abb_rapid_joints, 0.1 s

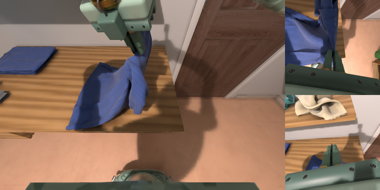R joints 125 14 -86 84 -148 85 40, 690 6 1131, 83 16 -53, 19 -98 0, 3. L joints 122 24 -71 115 132 -112 -67, 450 12 1079, 33 -28 -90, -33 -93 16, 6. Torso joints 200. Base. Head 0 54. Camera 203 0 1222, 58 0 -81, 0 -100 0
T_ROB_R: MoveAbsJ [124.6,13.8,-86.4,83.7,-147.6,85.2,40.3], vmax, fine, tool0;
T_ROB_R: g_MoveTo 3.3;
T_ROB_L: MoveAbsJ [122.5,24.1,-70.5,115.2,131.7,-111.7,-67.0], vmax, fine, tool0;
T_ROB_L: g_MoveTo 6.1;
Set_torso [199.8];
Set_base [0.0,0.0,0.0];
Set_head [0.0,54.3];

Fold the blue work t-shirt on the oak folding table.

T_ROB_R: MoveAbsJ [122.5,13.3,-86.5,82.1,-147.7,84.0,40.0], vmax, fine, tool0;
T_ROB_R: g_MoveTo 0.6;
T_ROB_L: MoveAbsJ [120.5,24.1,-71.1,114.0,130.7,-111.0,-68.7], vmax, fine, tool0;
T_ROB_L: g_MoveTo 7.1;
Set_torso [221.4];
Set_base [0.0,-0.1,0.0];
Set_head [0.0,54.2];
